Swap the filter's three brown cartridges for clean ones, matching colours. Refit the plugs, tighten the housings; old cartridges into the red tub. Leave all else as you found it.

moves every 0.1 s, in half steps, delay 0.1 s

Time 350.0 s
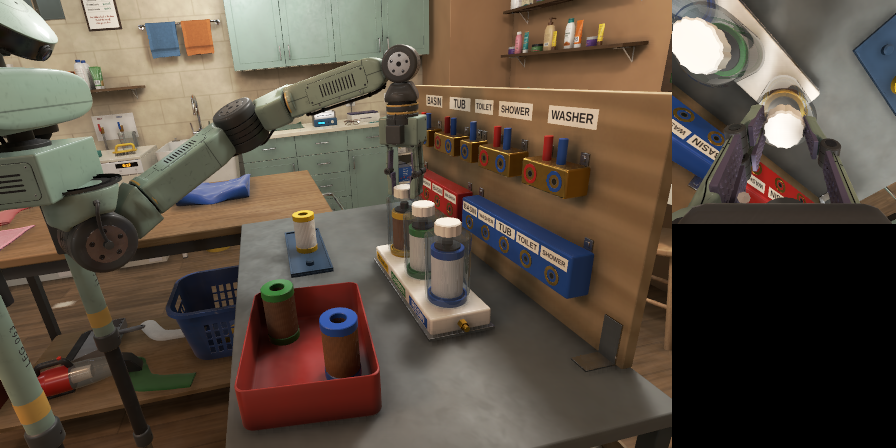C521 R531559458500600500411500546042e445521475

R500498500500384500500
R500498500500386500500
R500500500500404500500
R500500500500422500510
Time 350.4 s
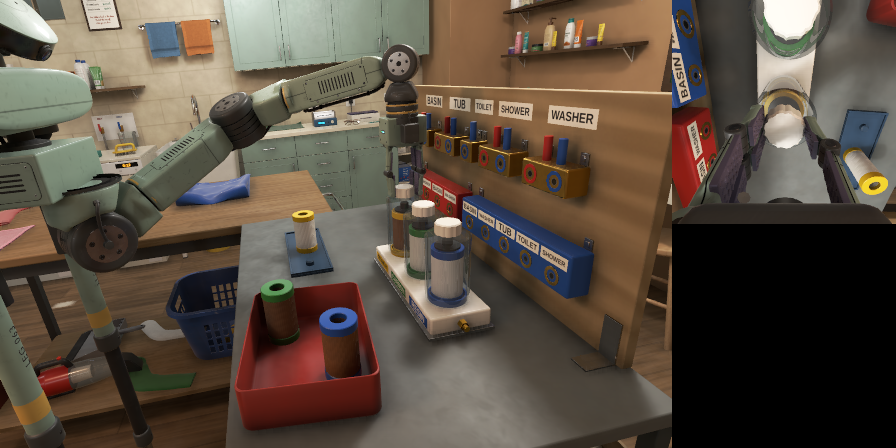C521 R531559458500600500406500467042e444518474

R500500500500456500500e500500500
hold
hold
R500498500500506500500
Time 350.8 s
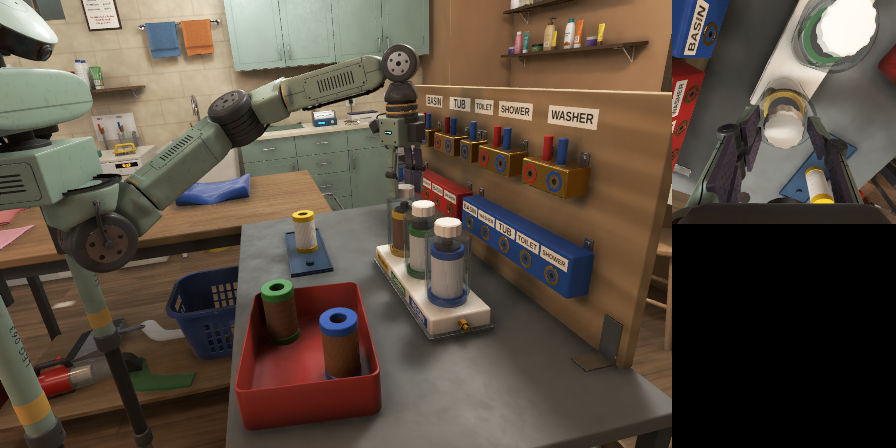C521 R531559458500600500424500436052e444518473

R500500500500540500500
R500500500500578500500
R500500500500606500500
R500500500502616499500
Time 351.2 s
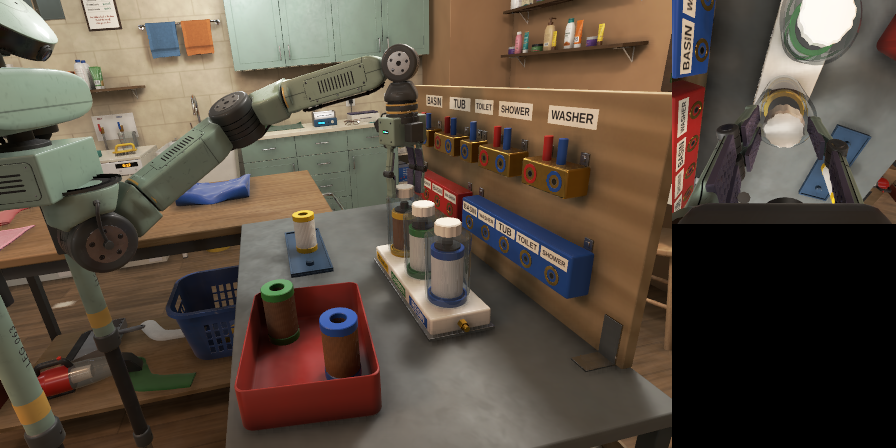C521 R531559458500600500409500459052e444519474

R500500500500624500500
R500500500500626500500
R500502500500626500500
R500500500500624500500
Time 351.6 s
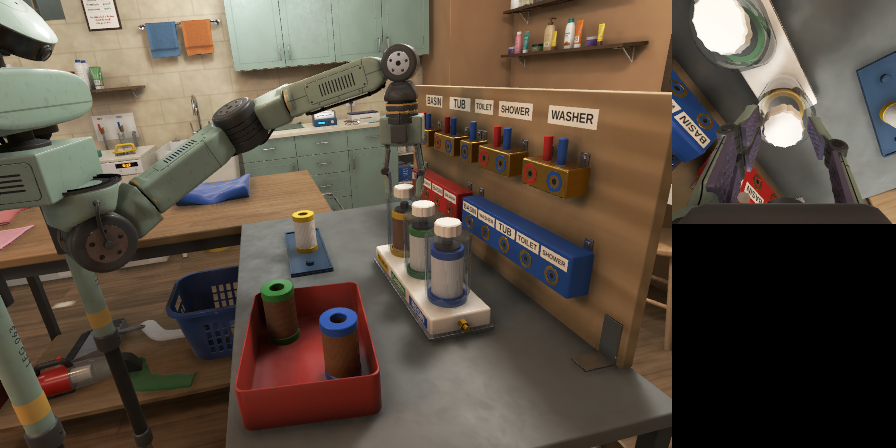C521 R531559458500600500409500542052e446522475

R500500500500626500500
R502500499500626500500
R500500500502624499500
R500500500500624500500
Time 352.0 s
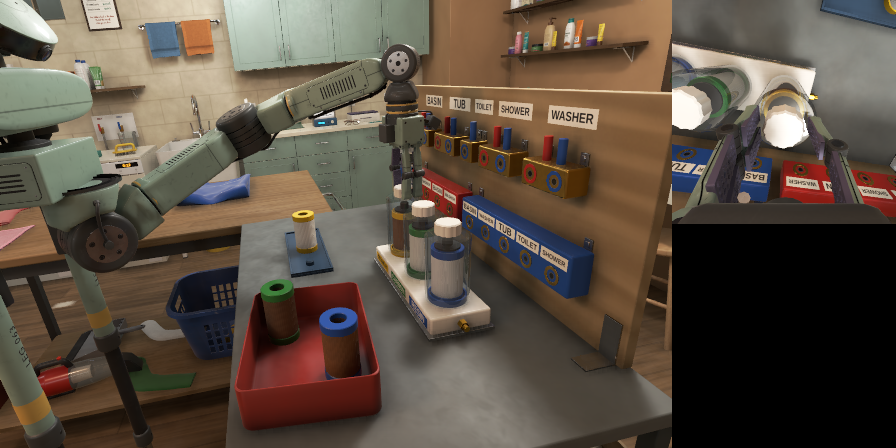C521 R531559458500600500475500597052e447524476

R498500501500626500500
R500500500500626500500
R500500500500628500500
R500502500500624500500
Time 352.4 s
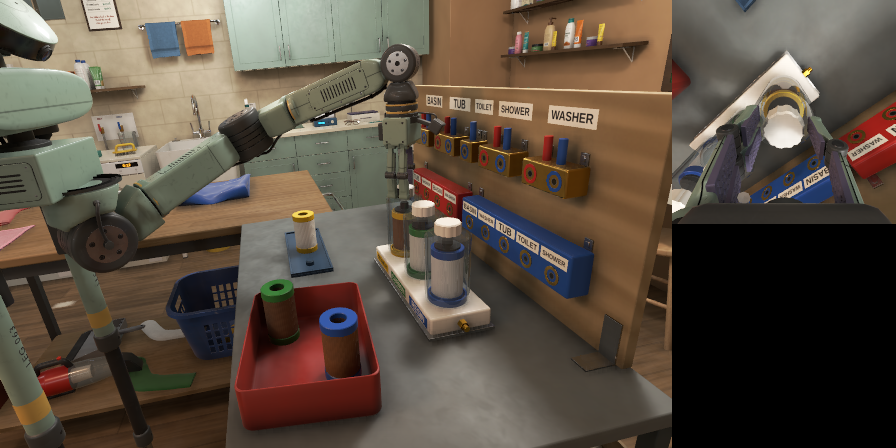C521 R531559458500600500560500580052e447527476

R500502500500624500500
R500500500500626500500
R500498500500626500500
R500500500500622500500
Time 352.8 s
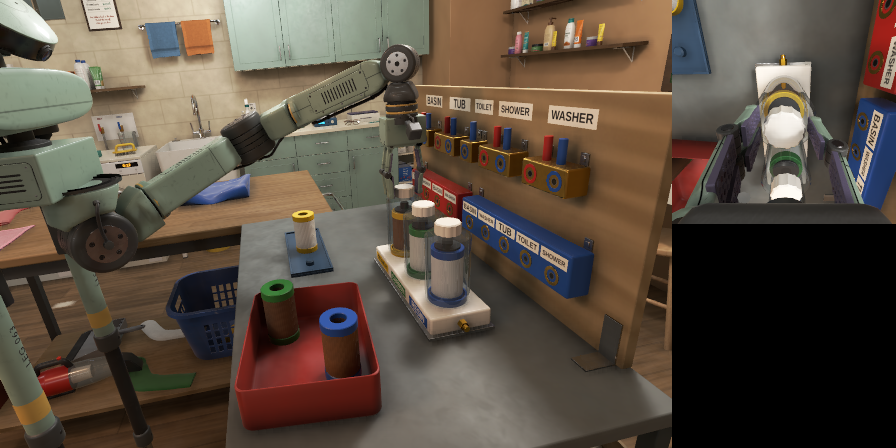C521 R531559458500600500600500504052e448529477

R500500500500616500500
R500500500500600500481
R500500500500560500500
R500500500500526500500
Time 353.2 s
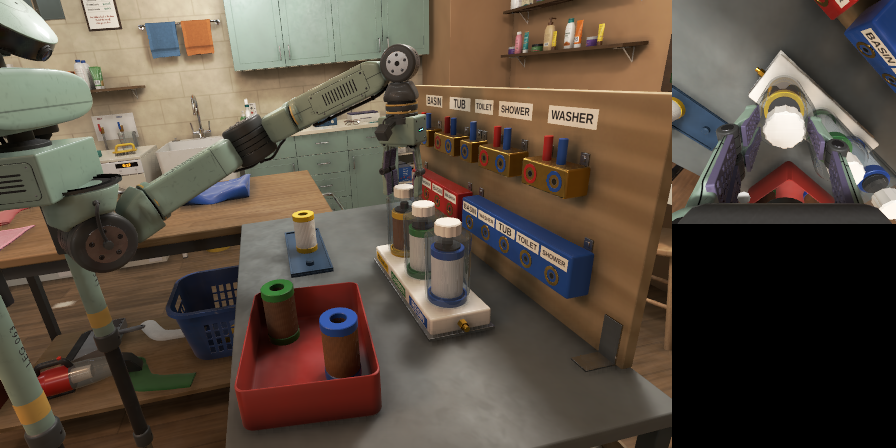C521 R531559458500600500572500431051e449530477

hold
hold
hold
hold
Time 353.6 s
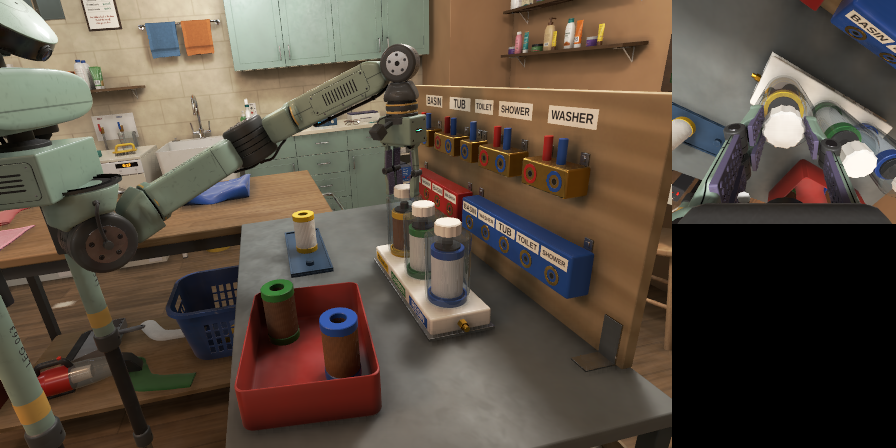C521 R531559458500600500564500423042e449530477

hold
R500500500500492500500
R500500500500460500500
R500500500500426500500
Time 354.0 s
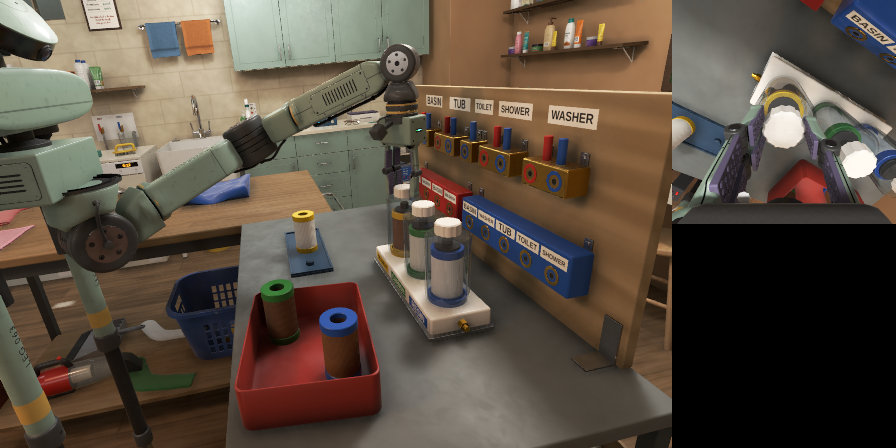C521 R531559458500600500565500424042e449530477

R500500500500398500500
R500500500500386500500
R500500500500382500500
R500500500500378500500
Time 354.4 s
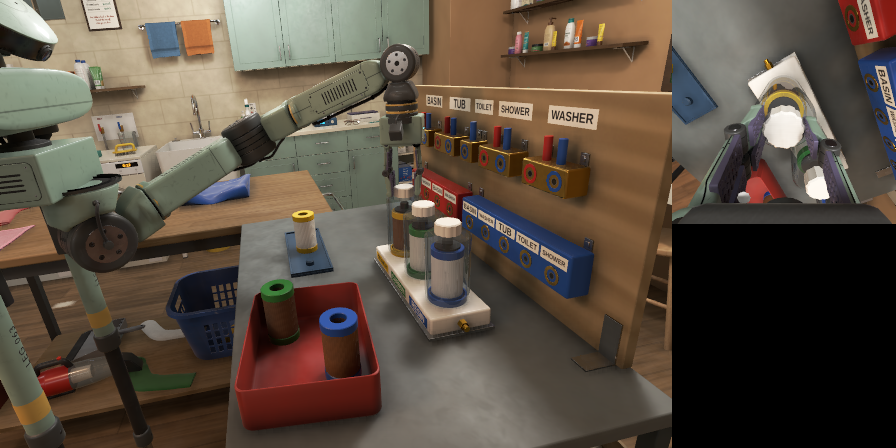C521 R531559458500600500598500478042e448529477

R500500500500380500500
R500500500500380500500
R500500500500380500500
R500500500500380500500
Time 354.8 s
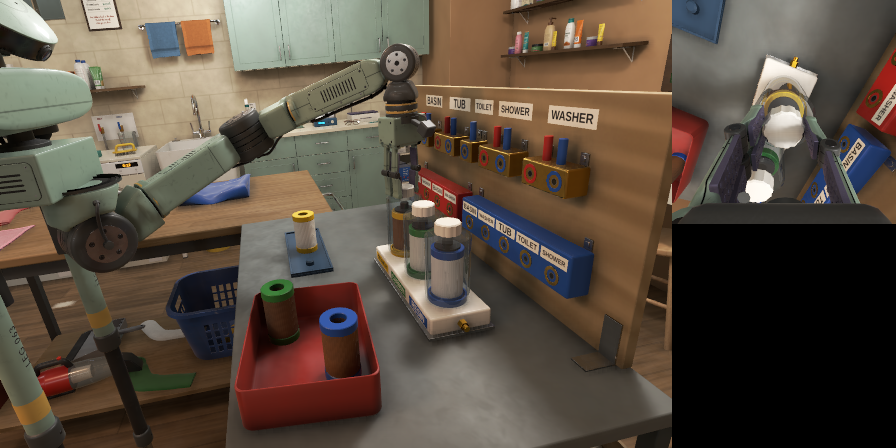C521 R531558458500600500580500560042e447527477

R500500500500382500500
R500500500500382500500
R500500500500380500500
R500500500500378500500
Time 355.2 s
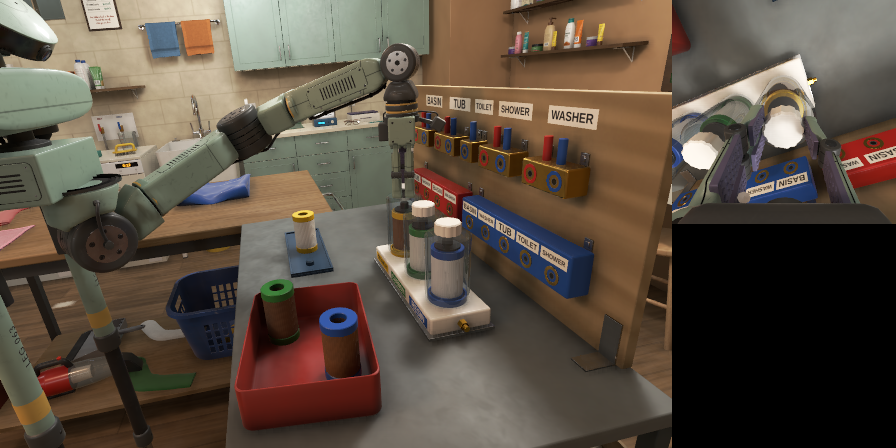C521 R531558458500600500508500600042e447525476

R500500500500378500500
R500500500500380500500
R501498502500378500500
R501498502500380500500
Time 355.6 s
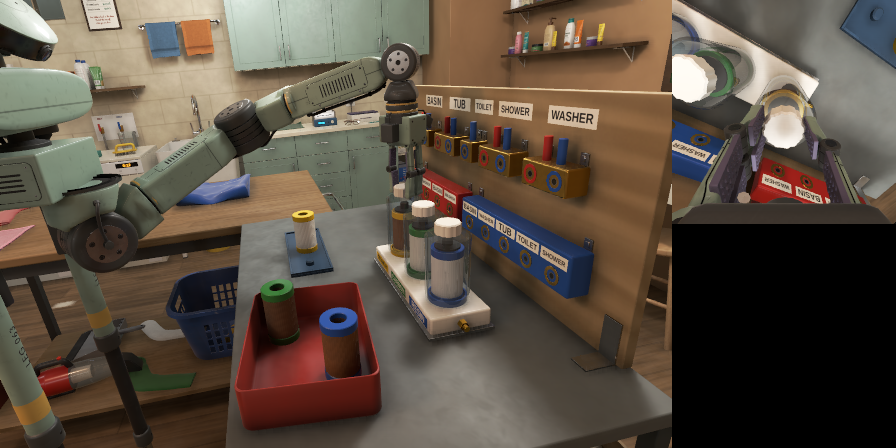C521 R531558458500600500429500571042e446522475

R501496502500380500500
R501494502500384500500
R501494502500400500500
R500494500502420499500
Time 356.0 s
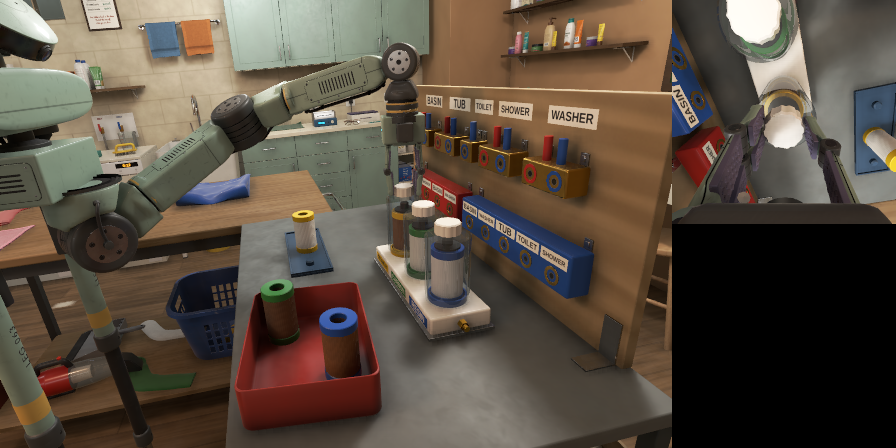C521 R531558458500600500400500494042e445519474

R500496500502454499500
hold
hold
hold
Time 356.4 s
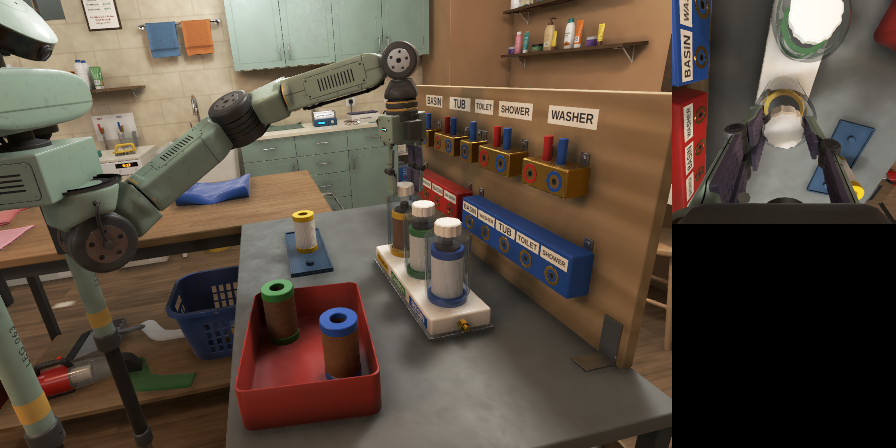C521 R531557458500600500409500458042e444518473

R499478498
R499452498
R493420498502500496500
R488400497503500490500
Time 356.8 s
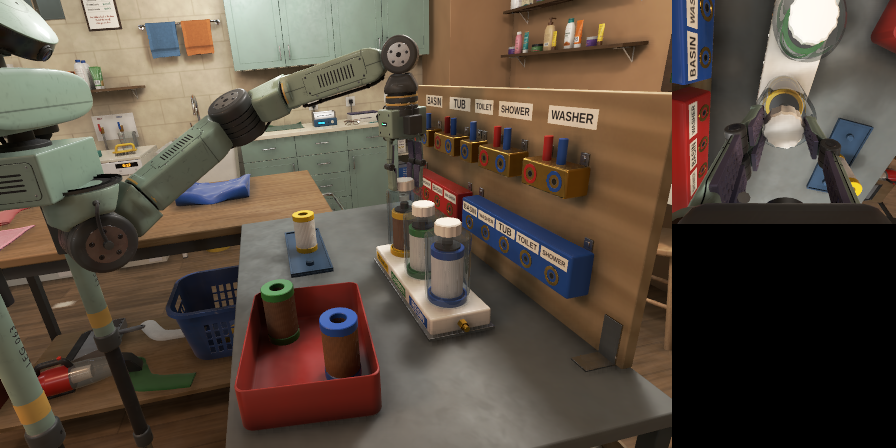C521 R531553458500600500409500458042e445516471

R485394497503500490500e491470482
R483402495503502490500e497484487
R470436488e488492507
R449464481e468494530
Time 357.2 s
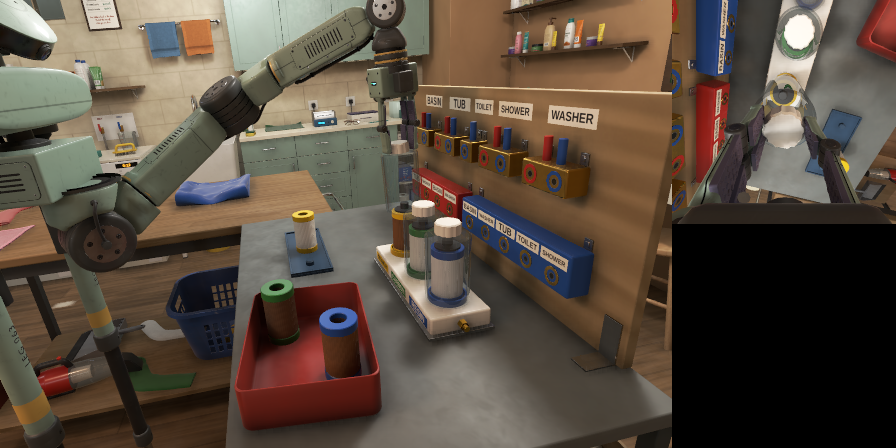C521 R528533457507600501409507458042e443510468

R425482473500502500500e447494552
R406494465498504501500e432494562
R398506461498504501500e426496561
R402518463
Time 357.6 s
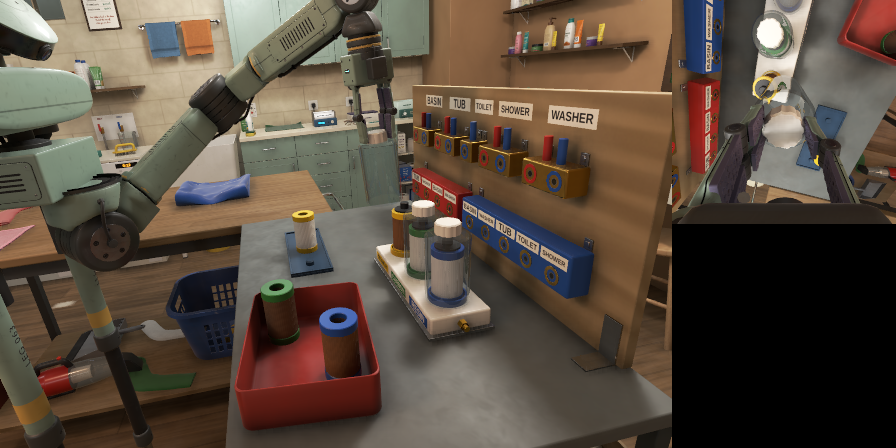C521 R514528452508600502409509460042e433509477

R415544468498504507500
R435570473497504510500
R453592479496504511500
R466598483496502511500
